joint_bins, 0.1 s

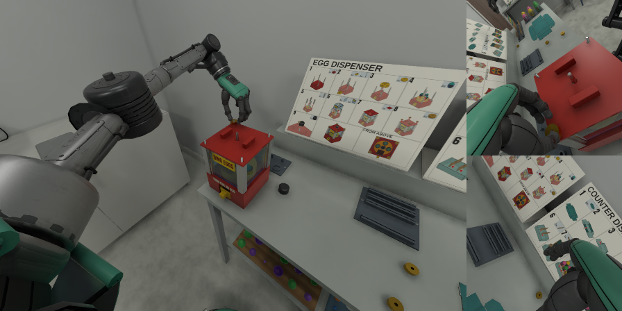R joints 130 94 -102 104 96 -74 -4, 457 -441 1087, -1 1 -100, 96 26 -1, 96, tips 15 -12 123, 24 106 124, 6 106 126, -10 41 66, -22 39 60. L joints 102 29 -86 30 124 -102 -92, 602 260 1031, -2 1 -100, 18 98 1, 22, tips 20 -30 124, 24 -67 126, 6 -67 125, -10 -40 63, -21 -39 57. Torso joints 246. Base. Head 25 34. Camera 132 36 1307, 68 35 -65, 42 -91 -5

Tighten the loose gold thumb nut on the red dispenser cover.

128 128 128 128 128 128 128 254 128 128 128 128 128 128 128 128 128 128 128 128 128 128 128 127 141 129 150 127 143 152 91 128 129 128 128 128 128 128 128 128 128 128 128 128 128 128 128 128 128 128 128 128
